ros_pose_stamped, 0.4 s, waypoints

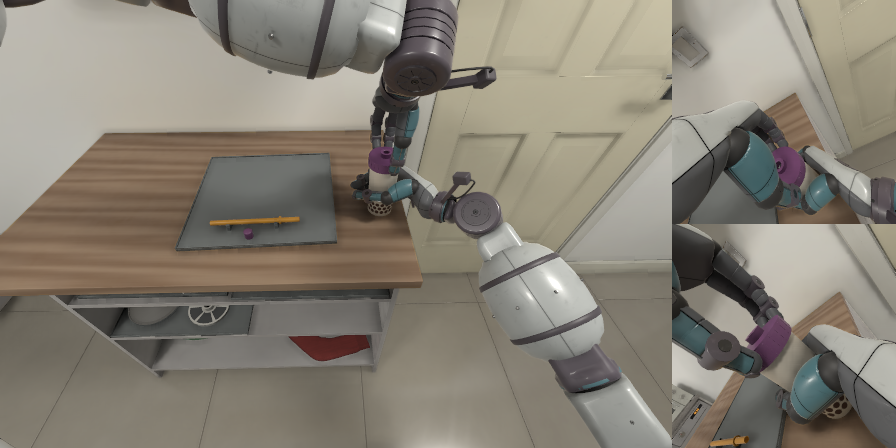R 735 158 57, -34 92 -20, 94 34 -4, 0, tips 21 44 150, 30 68 151, 6 58 148. L 756 106 151, 0 1 -100, -89 -45 0, 61, tips 22 -15 153, 30 -96 155, 5 -97 154. Camera 230 28 485, 65 24 -72, 34 -94 0
right_pose: {position: {x: 0.7348, y: 0.1580, z: 0.0569}, orientation: {x: -0.454, y: -0.629, z: -0.348, w: 0.525}}
right_gripper: {position: 0.0000}
right_thumb: {thumb_x: 0.0212, thumb_y: 0.0436, thumb_z: 0.1496}
right_index: {index_x: 0.0301, index_y: 0.0675, index_z: 0.1512}
right_middle: {middle_x: 0.0061, middle_y: 0.0579, middle_z: 0.1484}
left_pose: {position: {x: 0.7557, y: 0.1060, z: 0.1514}, orientation: {x: -0.852, y: 0.524, z: 0.004, w: 0.003}}
left_gripper: {position: 0.0613}
left_thumb: {thumb_x: 0.0220, thumb_y: -0.0148, thumb_z: 0.1533}
left_index: {index_x: 0.0297, index_y: -0.0955, index_z: 0.1547}
left_middle: {middle_x: 0.0054, middle_y: -0.0974, middle_z: 0.1543}

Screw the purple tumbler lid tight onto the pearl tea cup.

right_pose: {position: {x: 0.7348, y: 0.1579, z: 0.0564}, orientation: {x: -0.454, y: -0.629, z: -0.349, w: 0.526}}
right_thumb: {thumb_x: 0.0261, thumb_y: 0.0704, thumb_z: 0.1396}
right_index: {index_x: 0.0290, index_y: 0.0545, index_z: 0.1465}
right_middle: {middle_x: 0.0061, middle_y: 0.0580, middle_z: 0.1484}
left_pose: {position: {x: 0.7525, y: 0.1053, z: 0.1509}, orientation: {x: -0.595, y: 0.804, z: 0.000, w: -0.002}}
left_gripper: {position: 0.0455}
left_thumb: {thumb_x: 0.0231, thumb_y: -0.0408, thumb_z: 0.1494}
left_index: {index_x: 0.0297, index_y: -0.0795, index_z: 0.1517}
left_middle: {middle_x: 0.0064, middle_y: -0.0874, middle_z: 0.1523}
